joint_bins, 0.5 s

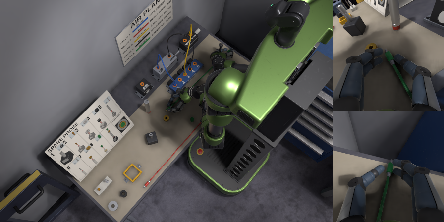R joints -19 -16 81 118 55 11, 360 -327 19, -2 -87 -50, -93 -16 32, 19, tips 0 -18 145, 12 18 147, -12 18 147. L joints -48 -11 78 119 61 14, 383 173 20, 30 82 -49, 81 -49 -32, 25, tips 0 22 146, 12 -20 147, -12 -20 146. Torso joints 737. Base. Camera -107 697 1862, 25 -25 -94, -75 -66 -2

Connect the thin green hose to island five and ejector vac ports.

128 128 128 128 128 128 43 128 128 128 128 128 128 128 128 128 128 134 122 129 141 137 50 128 127 128 128 128 128 128 128 128 128 128 128 128
